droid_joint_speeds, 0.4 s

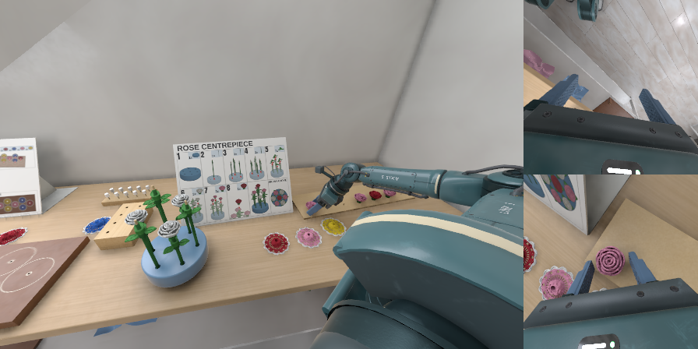R joints 86 108 -103 98 -72 47 -37, 349 -569 32, 47 15 -87, 30 -95 -1, 62. L joints 128 79 -112 124 -75 99 -134, 338 331 189, 0 0 -100, 0 100 0, 110. Torso joints 327. Base. Head -43 30. Camera 96 -61 481, 64 -59 -50, -68 -73 0

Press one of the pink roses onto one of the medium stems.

[0.00, 0.00, 0.00, 0.00, 0.00, 0.00, 0.00, 0.68, 0.00, 0.00, 0.00, 0.00, 0.00, 0.00, 0.00, 0.00, 0.000, 0.000, 0.000, 0.000, 0.00, 0.00]
